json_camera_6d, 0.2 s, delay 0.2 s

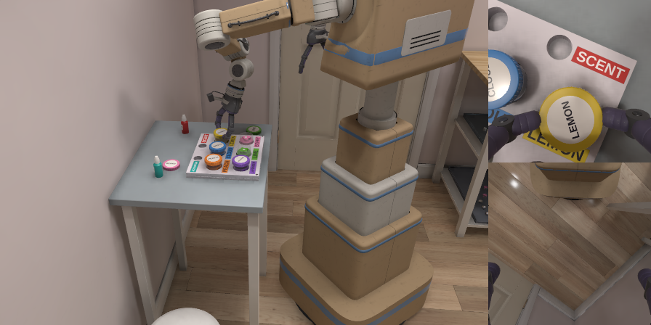R 281 -379 1717, 3 85 53, -84 30 -44, 126, tips 0 -74 146, 0 74 147. L -79 -98 1500, -30 86 42, -34 -51 79, 49, tips 0 34 134, 0 -32 134. Base. Camera 1559, -2 -84 -54
{"right": {"position": [0.281, -0.379, 1.717], "rotation": [0.536, 0.434, -0.725, -0.844, 0.304, -0.442], "gripper": 0.126, "thumb": [0.000, -0.074, 0.146], "index": [0.000, 0.074, 0.147]}, "left": {"position": [-0.079, -0.098, 1.500], "rotation": [-0.890, -0.093, -0.447, -0.344, -0.508, 0.790], "gripper": 0.049, "thumb": [0.000, 0.034, 0.134], "index": [0.000, -0.032, 0.134]}, "base": [0.000, 0.000, 0.000]}

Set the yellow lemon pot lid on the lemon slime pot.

{"right": {"position": [0.280, -0.379, 1.717], "rotation": [0.536, 0.434, -0.725, -0.844, 0.304, -0.442], "gripper": 0.126, "thumb": [0.000, -0.074, 0.146], "index": [0.000, 0.074, 0.147]}, "left": {"position": [-0.081, -0.098, 1.501], "rotation": [-0.887, -0.094, -0.453, -0.352, -0.500, 0.792], "gripper": 0.034, "thumb": [0.000, 0.021, 0.131], "index": [0.000, -0.011, 0.127]}, "base": [0.000, 0.000, 0.000]}
